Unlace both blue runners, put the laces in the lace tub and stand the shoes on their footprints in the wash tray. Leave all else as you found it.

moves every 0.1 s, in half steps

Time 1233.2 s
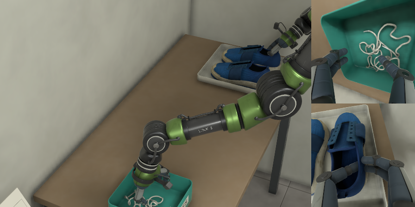C537 R622794733445577531550501587001t500489628i512505630m488508631e670703660 L495789525516592536438537431073t500546646i512456647m488456647e579700521

L503482501510500484500
L504482500510502484500
L503482501511502486500
L504482500509502487500
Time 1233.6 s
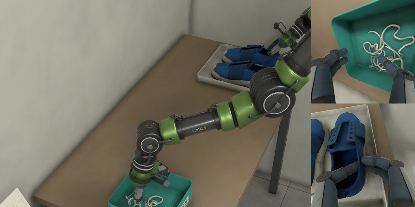C537 R622794733445577531550501587001t500489628i512505630m488508631e670703660 L496786526523588541440546434073t500546646i512456647m488456647e574697520

L504486500508500490500
L504492500
hold
L502498499
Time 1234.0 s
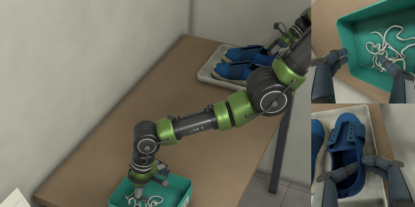C537 R622794733445577531550501587001t500489628i512505630m488508631e670703660 L496785526527586543442550436073t500546646i512456647m488456647e571695519

hold
hold
R501498497500500500500t500508495i500495496m500492495 L502464499
Rt500501500i500499500m500499500 L502428499
Rt500498500i500502500m500501500 L502398499
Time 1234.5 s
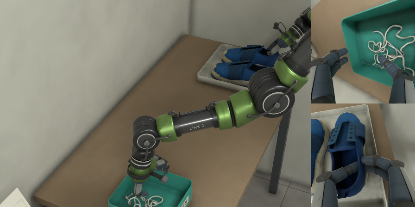C537 R622794733445578531550501587002t500488629i512505630m488509632e670703660 L496779526527586543442550436073t500546646i512456647m488456647e573696519

Rt500497500i500503500m500503500 L504388498
Rt500496500i500504500m500504500 L504384498
R502496499t500492500i500512500m500510499 L504390498
R508478494t500490500 L502420499
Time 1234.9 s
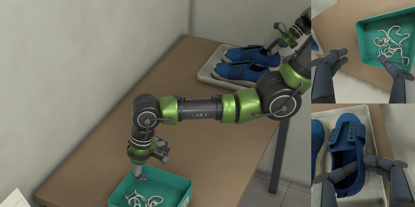C537 R622793733445578531550501587014t500482629i512512630m488515631e670703660 L496761526526586543442550435073t500546646i512456647m488456647e578699520

R515458489i500509500 L502454499
R521434484t500499501i500505501m500503500
R525416482t500503501
R525400482
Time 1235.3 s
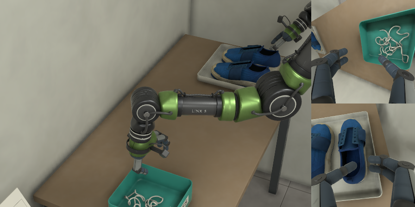C537 R625785731445578531550501587024t500478630i512519630m488519631e671706651 L496758526527586543442550436073t500546646i512456647m488456647e578699520

R523394483t500502500
R517418488
hold
hold
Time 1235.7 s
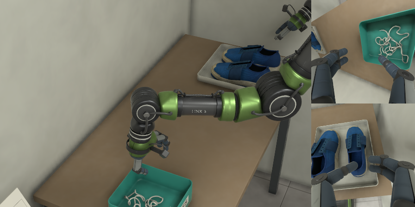C537 R627772729445578531550501587022t500480630i512519631m488519631e672708644 L496758526527586543442550436073t500546646i512456647m488456647e578699520

hold
hold
hold
R507468492t500492500i500508500m500508500
R510436484t500486501i500514501m500514501
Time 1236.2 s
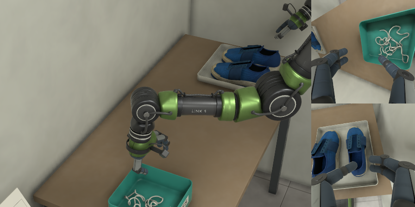C537 R628769729445578531550501587028t500477630i512522631m488522631e673708643 L496758526527586543442550436073t500546646i512456647m488456647e578699519

R516412477
R517404475
R517400475
R516406477
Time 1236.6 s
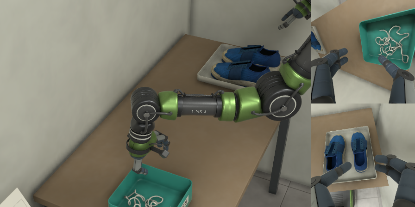C537 R630754725445578531550501587049t500466631i512532632m488533632e673710638 L496758526527586543442550436073t500546646i512456647m488456647e578699520

R512432483
R508462490
hold
hold
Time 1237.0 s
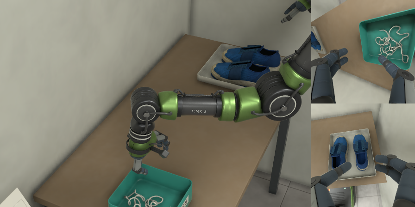C537 R631747724445578531550501587049t500466631i512533632m488533632e673710636 L496758526527586543442550436073t500546646i512456647m488456647e578699520

hold
hold
hold
hold
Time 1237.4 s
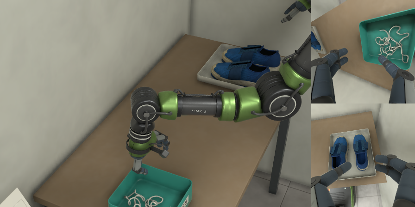C537 R631747724445578531550501587049t500466631i512533632m488533632e674710636 L496758526527586543442550436073t500546646i512456647m488456647e578699520

hold
hold
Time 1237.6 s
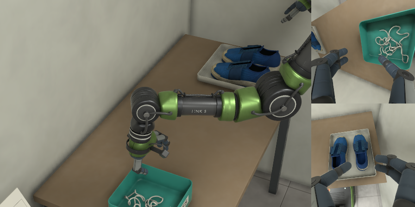C537 R631747724445577531550501587049t500466631i512533632m488533632e674710636 L496758526527586543442550436073t500546646i512456647m488456647e578699520

hold
hold
R502498499
done
